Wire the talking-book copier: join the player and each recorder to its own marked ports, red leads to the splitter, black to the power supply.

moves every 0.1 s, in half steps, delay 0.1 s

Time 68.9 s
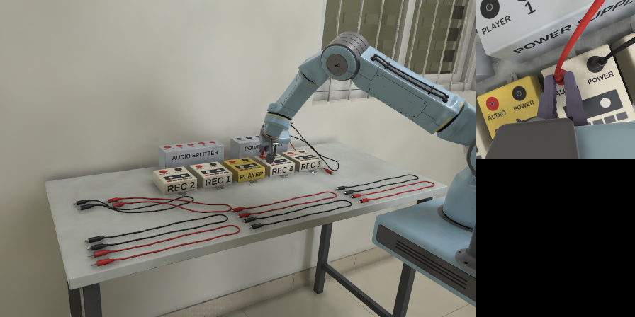C520 R525613592481576562595499530010e567522508

R500514500
R500514500
R500518500
R500520500
R500520500
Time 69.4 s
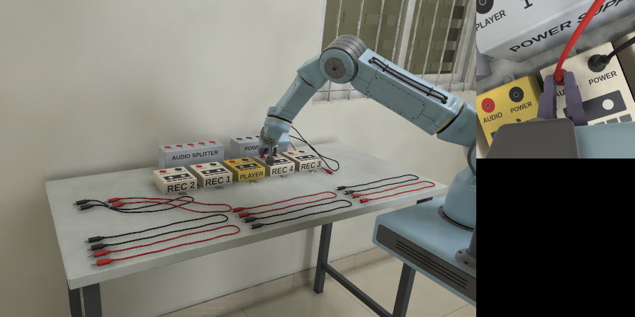C520 R525615592481576563595499530010e566523507

R500524500
R500528500
R500534500
R499502502498500499500
hold
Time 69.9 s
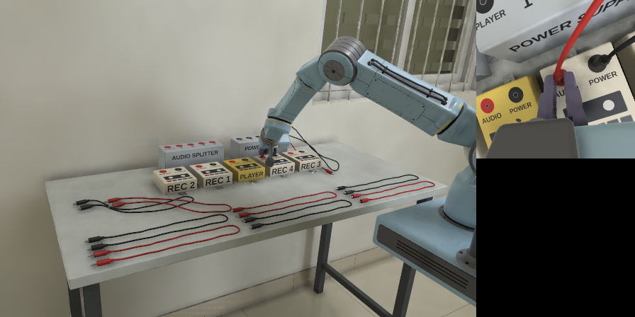C520 R525616592480574564595499530010e565525506

hold
hold
hold
hold
R500502500498500499510
hold
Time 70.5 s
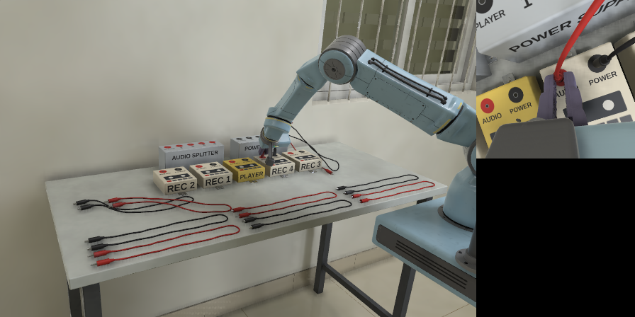C520 R525616593481575563595499530010e565524507

hold
hold
R501498498
R500496496
R501484489
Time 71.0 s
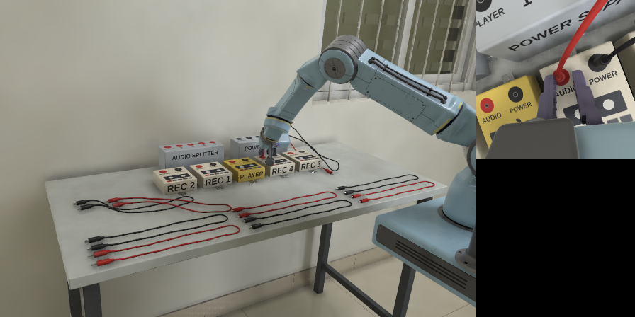C520 R525616592481576562595499530021e566523507

R503470481496502500500
R506450476490502497500
R508432473484502496500
R515422472474502493500
R529420477463504489500
